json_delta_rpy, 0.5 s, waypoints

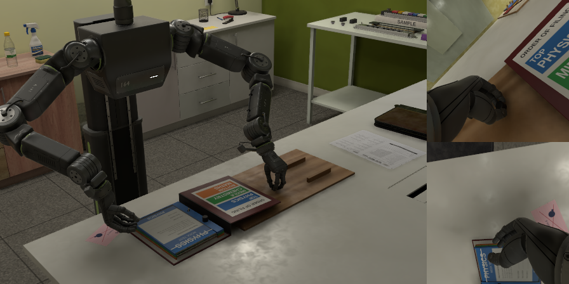R 539 -318 109, 70 61 -38, -28 -25 -93, 18, tips 12 24 105, 18 54 105, 4 55 105, -11 55 102, -23 57 92. L 541 229 22, 0 0 -100, -100 -1 0, 9, tips 13 -28 104, 21 -49 105, 5 -51 105, -8 -33 51, -18 -33 45. Base. Camera 1676 -951 920, -71 58 -41, 64 77 -3

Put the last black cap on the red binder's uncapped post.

{"right": {"position": {"x": 0.1, "y": 0.0, "z": -0.1}, "grip": 0.22, "thumb": {"thumb_x": 0.0, "thumb_y": -0.6, "thumb_z": -0.5}, "middle": {"middle_x": 0.0, "middle_y": -0.1, "middle_z": -0.1}, "little": {"little_x": 0.0, "little_y": 0.2, "little_z": 0.0}}, "left": {"position": {"x": -0.9, "y": -3.9, "z": 56.5}, "grip": 0.00, "thumb": {"thumb_x": 1.5, "thumb_y": -12.4, "thumb_z": -4.2}, "index": {"index_x": -1.8, "index_y": 7.6, "index_z": -2.5}, "middle": {"middle_x": 0.1, "middle_y": 5.8, "middle_z": -2.8}, "ring": {"ring_x": 0.1, "ring_y": -0.9, "ring_z": -2.7}, "little": {"little_x": 0.0, "little_y": -1.0, "little_z": -2.0}}}
